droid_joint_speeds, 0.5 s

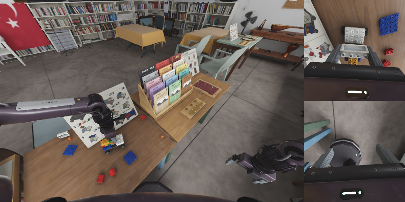R joints 62 109 -96 123 -58 -9 -39, 236 -451 104, -1 0 -100, -63 -77 0, 110. L joints 96 52 -118 111 -67 -5 -101, 419 234 117, 0 0 -100, -93 -38 0, 63. Torso joints 765. Base. Head 0 46. Camera 135 -1 717, 70 0 -72, 0 -100 0

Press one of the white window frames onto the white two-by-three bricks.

[0.00, 0.00, 0.00, 0.00, 0.00, 0.00, 0.00, 0.00, -0.09, -0.06, -0.03, -0.08, 0.07, -0.06, -0.02, 0.52, 0.000, 0.000, 0.000, 0.000, 0.00, 0.00]
